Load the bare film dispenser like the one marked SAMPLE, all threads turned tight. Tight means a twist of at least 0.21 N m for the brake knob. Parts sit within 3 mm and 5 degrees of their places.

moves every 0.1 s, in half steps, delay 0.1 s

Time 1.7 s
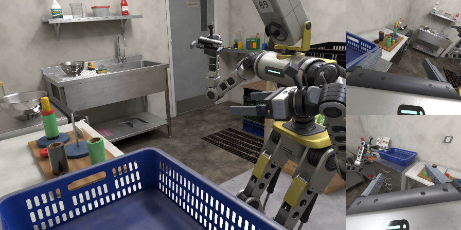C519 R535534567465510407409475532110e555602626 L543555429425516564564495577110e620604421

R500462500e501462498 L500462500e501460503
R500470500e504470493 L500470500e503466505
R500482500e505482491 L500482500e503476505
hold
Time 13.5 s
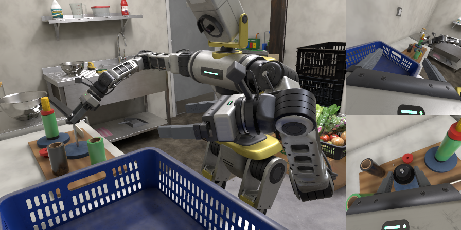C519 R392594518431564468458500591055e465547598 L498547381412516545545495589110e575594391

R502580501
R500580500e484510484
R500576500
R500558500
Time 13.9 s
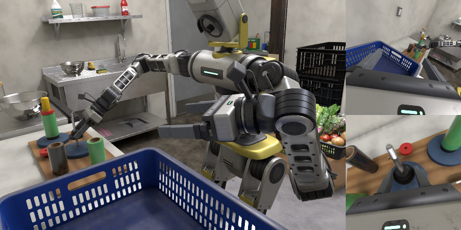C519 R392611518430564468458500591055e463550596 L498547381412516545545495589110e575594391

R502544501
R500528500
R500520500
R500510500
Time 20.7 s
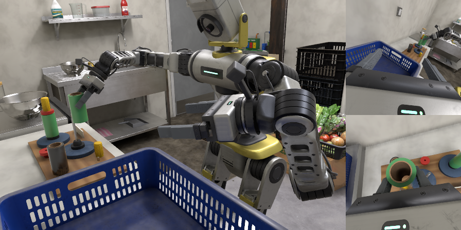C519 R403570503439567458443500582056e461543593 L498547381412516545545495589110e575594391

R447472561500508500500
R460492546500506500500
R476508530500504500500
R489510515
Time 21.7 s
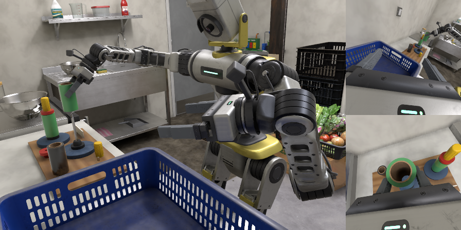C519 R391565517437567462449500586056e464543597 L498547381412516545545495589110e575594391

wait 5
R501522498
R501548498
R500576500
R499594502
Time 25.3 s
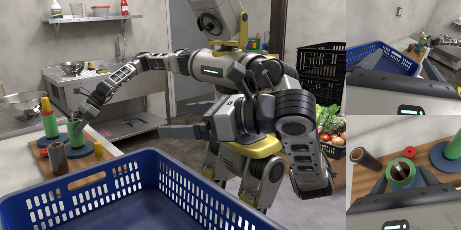C519 R391603517437567462448500586082e465548597 L498547381412516545545495589110e575594391

R510426509501486498500
R480422498503478497500
R450430484505472497500
R428452475503468497500
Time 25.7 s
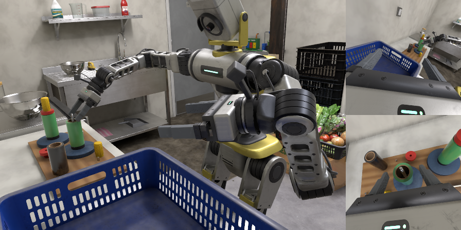C519 R392588519441568457441500581082e468546600 L498547381412516545545495589110e575594391

R417478471503466497500
R418512474503466497500
R428542477505466497496
R443568482505466497500
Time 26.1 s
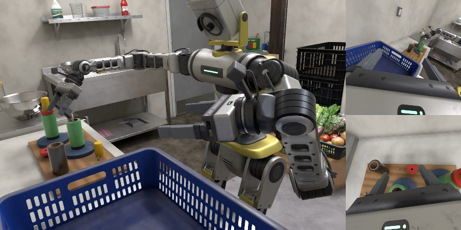C519 R376583514455571446423500564082e457546589 L498547381412516545545495589110e575594391

R454584485505468497500
R468590490504470499500
R477584493503474499500
R486566498503484499500
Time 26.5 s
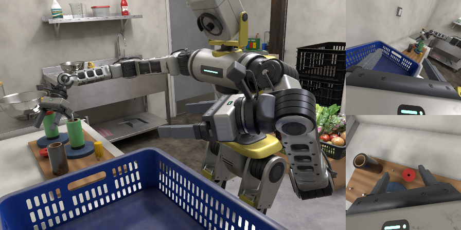C519 R366599510471574439410500543078e448553572 L498547381412516545545495589110e575594391

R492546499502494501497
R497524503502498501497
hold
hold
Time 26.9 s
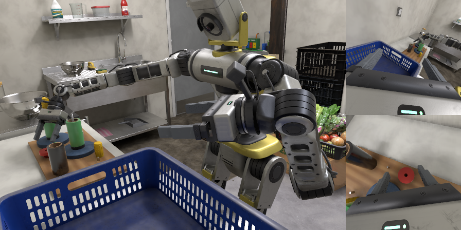C519 R364610510476574437407500536075e445558564 L498547381412516545545495589110e575594391

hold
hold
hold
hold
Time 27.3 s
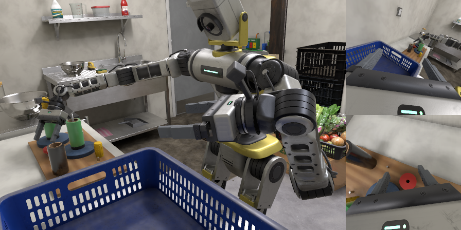C519 R364610510476574438407500536075e445558564 L498547381412516545545495589110e575594391

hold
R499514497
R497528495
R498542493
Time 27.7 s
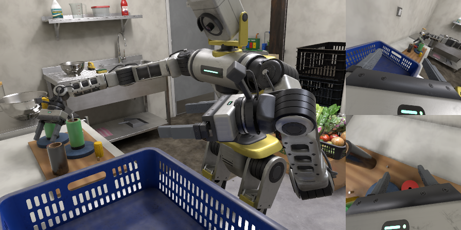C519 R364610510476574438407500536075e445559563 L498547381412516545545495589110e575594391

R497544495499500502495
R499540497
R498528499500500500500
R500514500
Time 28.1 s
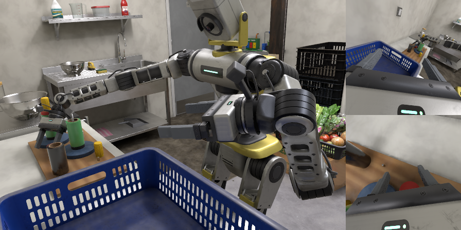C519 R363619509476574437407500536075e445563559 L498547381412516545545495589110e575594391

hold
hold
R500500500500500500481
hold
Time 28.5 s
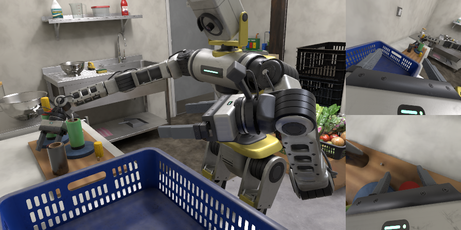C519 R363621509476574438407500536070e445564558 L498547381412516545545495589110e575594391

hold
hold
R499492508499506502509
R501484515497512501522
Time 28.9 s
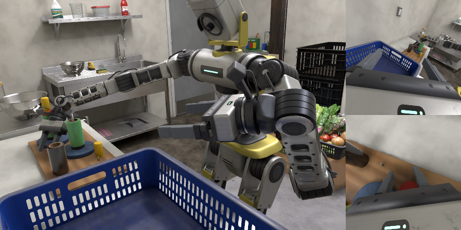C519 R363621508476574438407500536051e445564557 L498547381412516545545495589110e575594391

R504478527496516501500
R505476529495518503503
R508480534495518503500
R510486535495516503500e520482555
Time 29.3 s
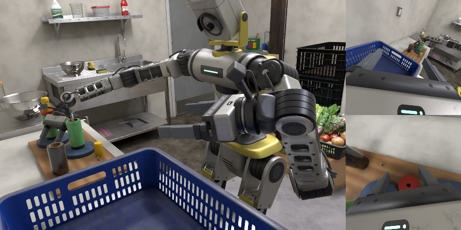C519 R364616514467572439412500548076e448562570 L498547381412516545545495589110e575594391

R509492532495512503500
R505494525496510501500
R504498514
hold
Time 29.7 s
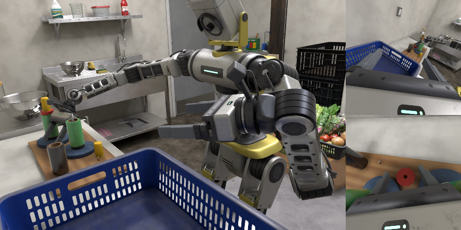C519 R365615520461570440416500555076e452559579 L498547381412516545545495589110e575594391

R500500500
hold
hold
R500514500500500500497
R500528500500500500494
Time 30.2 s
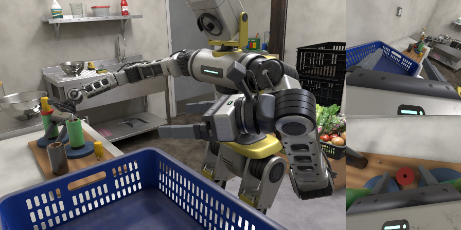C519 R366615520460570440417500555075e452559580 L498547381412516545545495589110e575594391

R500532500
R500526500
R500514500
hold
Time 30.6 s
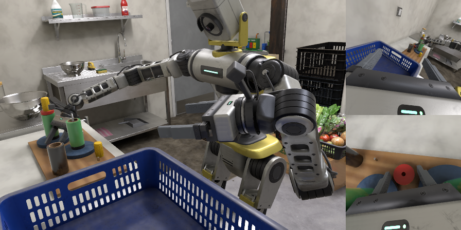C519 R366621520461570440417501555070e452562578 L498547381412516545545495589110e575594391

hold
R500500500500500500481
hold
hold
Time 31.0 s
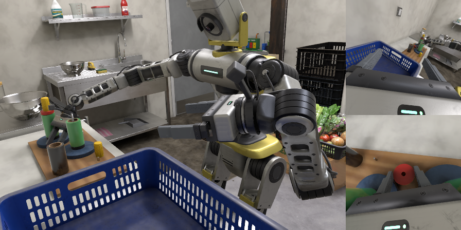C519 R366621520461570440417501555055e452562578 L498547381412516545545495589110e575594391

R500500500500500500494
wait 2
R500478500
R500454500
R504426501500504500500
R509410505500508500500
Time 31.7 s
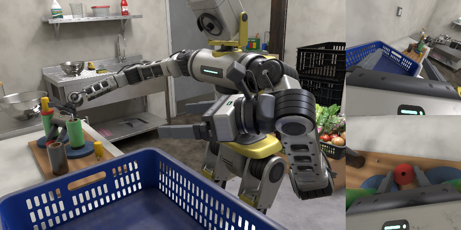C519 R365618520460569440417500555055e452560579 L498547381412516545545495589110e575594391

R513400506500510500500
R515398505500512500500
R520398502500512500500
R529400501500512500500
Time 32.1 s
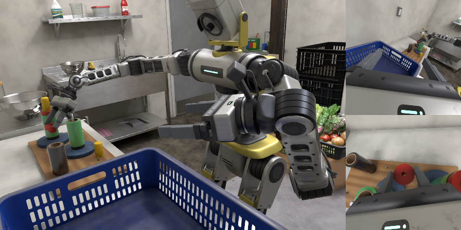C519 R368596521456570443421500561055e456551587 L498547381412516545545495589110e575594391

R547412498500514500500
R564426491500514500500
R576450485500514500500
R579474481498512499500
